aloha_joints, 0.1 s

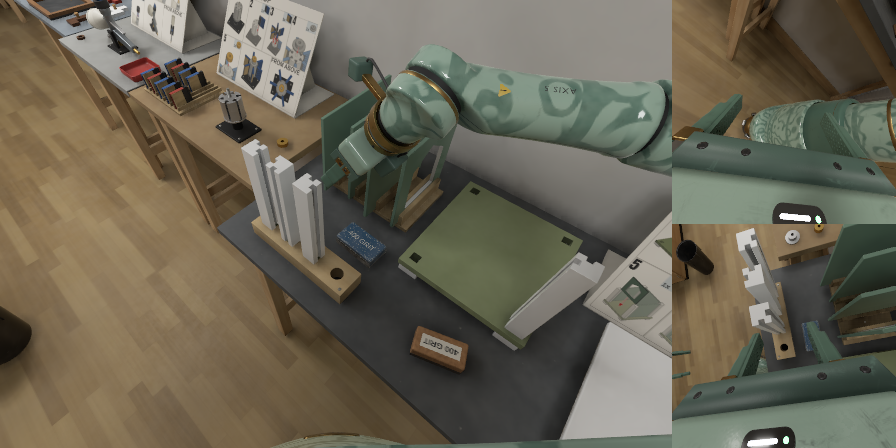R joints 85 32 -87 107 -136 73 14, 501 -33 1114, 40 39 -83, 71 -70 1, 62. L joints -44 34 0 77 -58 50 -119, 110 351 746, 54 -57 -62, -41 -82 40, 110. Torso joints 445. Base. Head -2 52. Camera 109 -3 1475, 61 -3 -79, -4 -100 0
[-0.770, 0.599, -0.004, 1.337, -1.021, 0.880, -2.084, 1.00, 1.478, 0.566, -1.517, 1.874, -2.369, 1.271, 0.238, 0.56, 0.445, 0.000, 0.000, 0.000, -0.041, 0.912]

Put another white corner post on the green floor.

[-0.770, 0.599, -0.004, 1.337, -1.020, 0.882, -2.084, 1.00, 1.496, 0.401, -1.526, 1.690, -2.344, 1.272, 0.216, 0.56, 0.445, 0.000, 0.000, 0.000, -0.041, 0.912]
